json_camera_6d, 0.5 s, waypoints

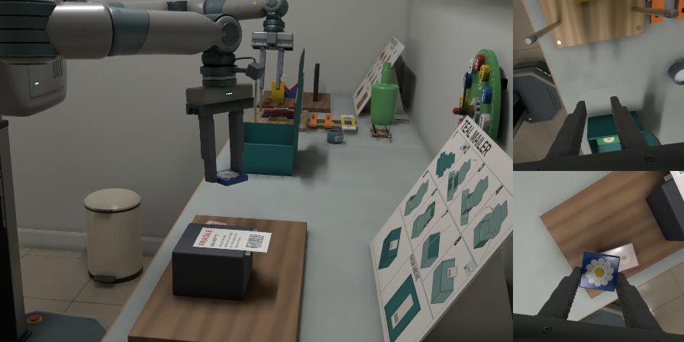R -62 3 1196, 4 97 24, -71 19 -68, 55. L 42 -271 1980, -7 100 -4, 99 6 -12, 40. Base. Camera 1332, 3 -95 -30
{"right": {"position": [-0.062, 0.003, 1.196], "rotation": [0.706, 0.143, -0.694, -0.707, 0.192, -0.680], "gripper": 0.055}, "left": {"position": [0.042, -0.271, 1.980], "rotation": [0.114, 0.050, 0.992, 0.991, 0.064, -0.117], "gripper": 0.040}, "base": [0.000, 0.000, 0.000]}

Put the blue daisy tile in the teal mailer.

{"right": {"position": [-0.041, -0.068, 1.407], "rotation": [0.958, 0.023, -0.285, -0.280, 0.283, -0.917], "gripper": 0.051}, "left": {"position": [0.042, -0.271, 1.981], "rotation": [0.114, 0.051, 0.992, 0.991, 0.064, -0.117], "gripper": 0.040}, "base": [0.000, 0.000, 0.000]}
